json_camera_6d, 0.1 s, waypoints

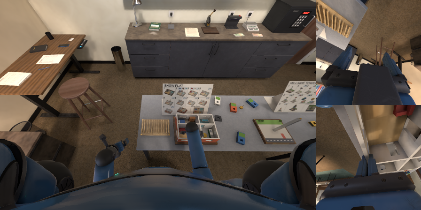R 309 251 855, 47 50 73, 1 -83 56, 7. L -241 246 718, -6 7 100, -90 43 -9, 94. Base. Head 0 56. Camera 951, 0 -56 -83
{"right": {"position": [0.309, 0.251, 0.855], "rotation": [-0.884, 0.255, 0.392, 0.010, -0.828, 0.561], "gripper": 0.007}, "left": {"position": [-0.241, 0.246, 0.718], "rotation": [0.431, 0.902, -0.039, -0.900, 0.426, -0.086], "gripper": 0.094}, "base": [0.000, 0.000, 0.000], "head": [-0.001, 0.977]}

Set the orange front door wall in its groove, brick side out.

{"right": {"position": [0.309, 0.254, 0.857], "rotation": [-0.882, 0.256, 0.395, 0.011, -0.828, 0.560], "gripper": 0.000}, "left": {"position": [-0.241, 0.246, 0.719], "rotation": [0.429, 0.902, -0.039, -0.901, 0.425, -0.089], "gripper": 0.094}, "base": [0.000, 0.001, 0.000], "head": [0.004, 0.978]}
